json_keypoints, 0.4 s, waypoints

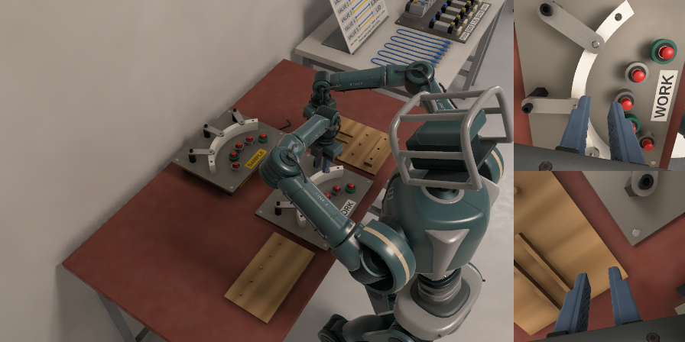R 566 -190 85, 0 -1 -100, 19 98 -1, 21. L 418 -36 119, 0 0 -100, -100 -2 0, 20. Base. Camera -215 813 1239, 51 -45 -74, -69 -72 -3
{"right": {"points": [565.2, -189.2, 205.3, 561.7, -210.2, 85.4, 569.4, -170.1, 85.2]}, "left": {"points": [418.6, -35.8, 238.9, 398.4, -36.1, 118.9, 438.3, -35.4, 118.9]}, "base": [0.0, 0.0, 0.000]}

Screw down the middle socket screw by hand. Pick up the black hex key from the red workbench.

{"right": {"points": [593.8, -222.9, 200.9, 606.3, -241.8, 81.0, 582.7, -204.9, 80.8]}, "left": {"points": [418.7, -34.6, 238.8, 398.5, -35.3, 118.9, 438.4, -34.5, 118.8]}}
